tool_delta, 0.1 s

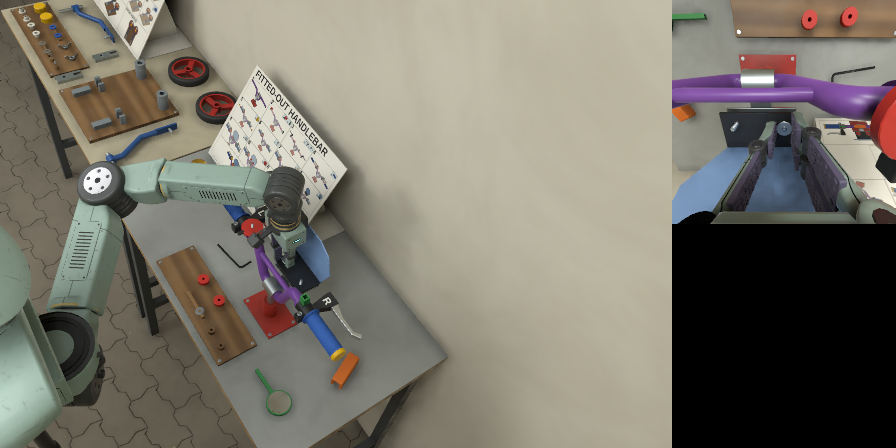R 40 1103 771, 8 99 7, -57 -2 82, 18. Base. Camera 1263, 11 78 62, 99 -14 0

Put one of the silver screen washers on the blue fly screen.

R500500502500500500482 B500500500
